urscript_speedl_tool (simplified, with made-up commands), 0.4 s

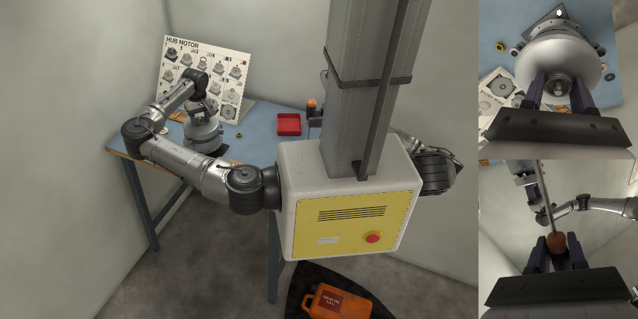R 212 914 1141, -99 0 -10, 10 0 -99, 31. L -187 964 1221, 0 100 0, -92 0 -38, 44. Base. Camera 1922, -3 69 72, 100 4 0

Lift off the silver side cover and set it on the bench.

right: speedl(in_tool([0.000, 0.000, 0.000, 0.00, 0.00, 0.00]), a=5)
right: rq_move(187)
left: speedl(in_tool([0.001, 0.001, -0.110, 0.00, 0.00, 0.00]), a=5)
left: rq_move(163)
set_base([0.000, 0.000, 0.000])
